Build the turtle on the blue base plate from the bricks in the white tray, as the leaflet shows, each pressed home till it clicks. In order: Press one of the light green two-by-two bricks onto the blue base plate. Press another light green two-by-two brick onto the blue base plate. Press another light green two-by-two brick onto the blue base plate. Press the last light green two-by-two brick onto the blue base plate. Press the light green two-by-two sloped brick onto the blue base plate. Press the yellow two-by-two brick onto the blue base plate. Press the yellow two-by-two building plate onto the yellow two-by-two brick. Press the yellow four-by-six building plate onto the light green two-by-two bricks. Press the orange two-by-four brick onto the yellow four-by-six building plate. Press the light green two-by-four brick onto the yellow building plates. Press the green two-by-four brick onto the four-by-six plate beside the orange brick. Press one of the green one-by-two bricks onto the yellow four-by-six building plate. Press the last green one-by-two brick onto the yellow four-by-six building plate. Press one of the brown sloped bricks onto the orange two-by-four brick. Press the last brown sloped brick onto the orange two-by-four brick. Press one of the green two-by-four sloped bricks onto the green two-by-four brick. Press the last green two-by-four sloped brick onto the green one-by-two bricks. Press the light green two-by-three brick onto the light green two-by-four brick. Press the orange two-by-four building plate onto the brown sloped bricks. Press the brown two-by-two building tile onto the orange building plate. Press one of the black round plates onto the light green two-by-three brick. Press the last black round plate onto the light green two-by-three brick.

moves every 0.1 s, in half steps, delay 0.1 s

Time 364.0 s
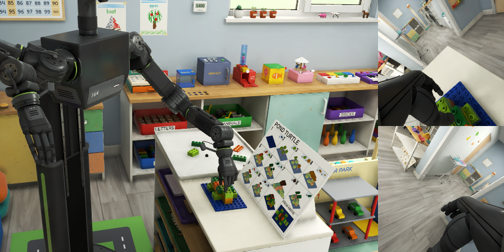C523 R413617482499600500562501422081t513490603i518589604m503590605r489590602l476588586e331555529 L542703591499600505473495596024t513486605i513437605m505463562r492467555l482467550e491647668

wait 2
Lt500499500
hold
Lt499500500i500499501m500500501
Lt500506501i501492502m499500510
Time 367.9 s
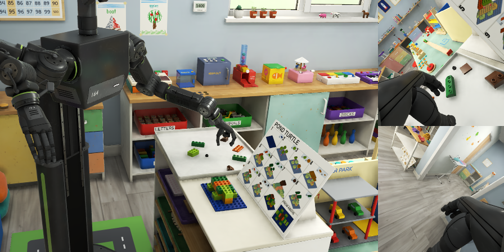C523 R413617482500600500562500422081t513490603i518589604m503590605r489590602l476588586e331555529 L550700680498600499402498481046t512490605i520431605m505431605r492467555l482467550e459642703

L506504599502452499500
L506504599502452499500
L506504599502452499500
L506504599502450499500
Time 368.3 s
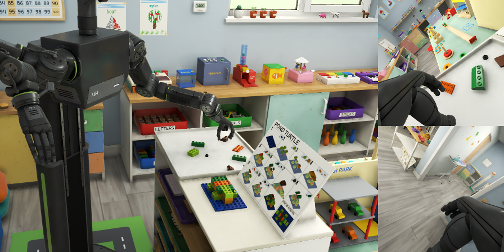C523 R413617482500600500562500422081t513490603i518589604m503590605r489590602l476588586e331555529 L551701697499600499411498454046t512490605i520431605m505431605r492467555l482467550e458643702

L507504598502450499500
L507506598503450501500
L507508597503452501500e536494494
L505512593503454501500
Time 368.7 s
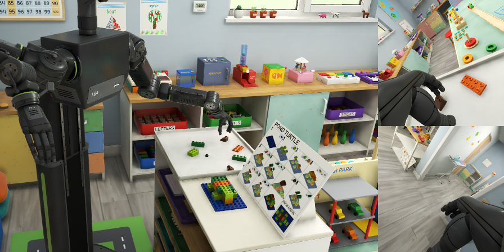C523 R413617482500600500562500422081t513490603i518589604m503590605r489590602l476588586e331555529 L552701714500600499428499430046t512490605i520431605m505431605r492467555l482467550e461644700

L504520580502458499500
L504524563502466499500
L502520538500478500500
hold
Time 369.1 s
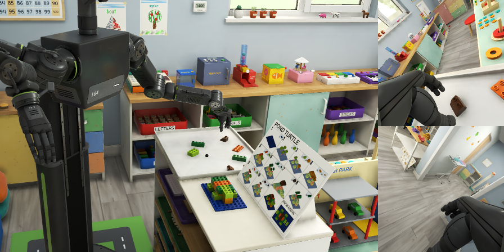C523 R413617482500600500562500422081t513490603i518589604m503590605r489590602l476588586e331555529 L553703728500600499448499415046t512490605i520431605m505431605r492467555l482467550e468643698

hold
L499502498
hold
hold
hold
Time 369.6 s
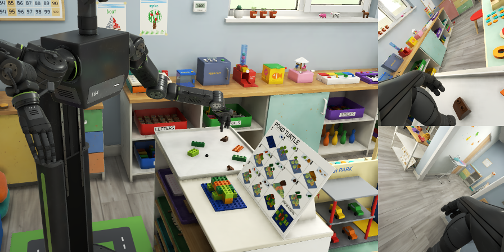C523 R413617482500600500562500422081t513490603i518589604m503590605r489590602l476588586e331555529 L554704730500600499452499412046t512490605i520431605m505431605r492467555l482467550e469643698

hold
L499502498
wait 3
L507522495502498499500
L512540493
L512554493
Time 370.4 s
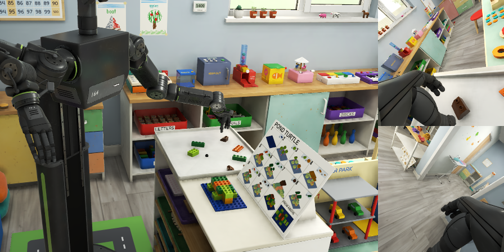C523 R413617482500600500562500422081t513490603i518589604m503590605r489590602l476588586e331555529 L554705730500600499452499412046t512490605i520431605m505431605r492467555l482467550e470644697

L507554495
L503546497
L499538498
L498524501
